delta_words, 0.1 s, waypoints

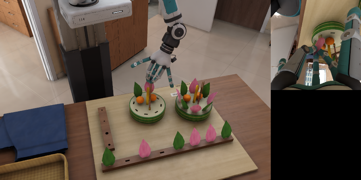R 68 685 844, -43 86 -28, -17 -38 -91, 5, tips 0 -7 147, 108 -35 134, 7 10 147, -7 10 147, -106 -34 135. Base. Camera 818, 0 67 75, 100 1 0

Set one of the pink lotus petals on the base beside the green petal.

R left 1 down 8 near 1 tipleft 1 close 5t500504498i500500500m497496497r503496498l500500500 B500500500
